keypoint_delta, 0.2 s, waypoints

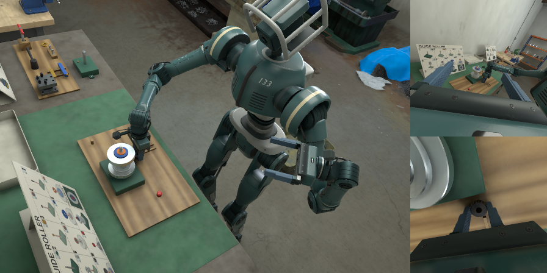R -114 1069 877, 0 100 0, -54 0 84, 36. L 295 672 593, -96 7 26, 25 -6 97, 110. Base. Camera 1095, 11 72 69, 99 -15 0

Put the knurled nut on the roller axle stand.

R500500500481500530519500470
